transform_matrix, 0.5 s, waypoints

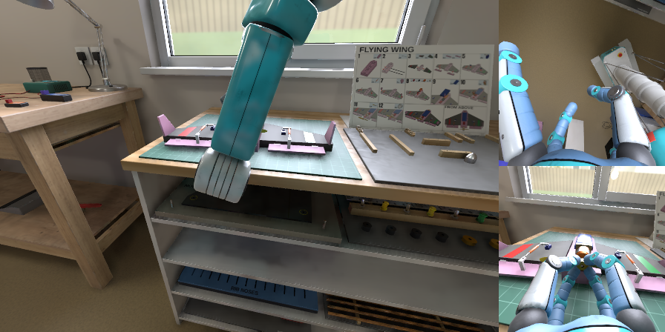R 557 -317 75, 76 -65 0, -49 -58 -64, 12, tips 0 -12 123, 13 0 123, 0 13 123, -13 0 123. L 397 253 196, 0 0 -100, 24 -97 0, 26, tips 0 20 123, 96 0 108, 0 -19 123, -93 0 111. Base. Head -36 28. Camera 151 -53 232, 72 -52 -46, -58 -81 0
right matrix: -0.417 -0.494 0.763 0.557 -0.492 -0.583 -0.646 -0.317 0.764 -0.645 0.000 0.075; gripper: 0.012; thumb: 0.000 -0.012 0.123; index: 0.013 0.000 0.123; middle: 0.000 0.013 0.123; ring: -0.013 0.000 0.123
left matrix: 0.971 0.240 -0.001 0.397 0.240 -0.971 -0.001 0.253 -0.001 0.001 -1.000 0.196; gripper: 0.026; thumb: 0.000 0.020 0.123; index: 0.096 0.000 0.108; middle: 0.000 -0.019 0.123; ring: -0.093 0.000 0.111
base: 0.000 0.000 0.000
head: -0.621 0.481

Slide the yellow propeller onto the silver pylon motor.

right matrix: -0.417 -0.493 0.764 0.561 -0.493 -0.583 -0.646 -0.320 0.764 -0.645 0.000 0.075; gripper: 0.000; thumb: 0.000 -0.006 0.120; index: 0.008 0.000 0.120; middle: 0.001 0.005 0.119; ring: -0.008 0.000 0.122
left middle: 0.000 -0.020 0.123; ring: -0.096 0.000 0.108
head: -0.619 0.481
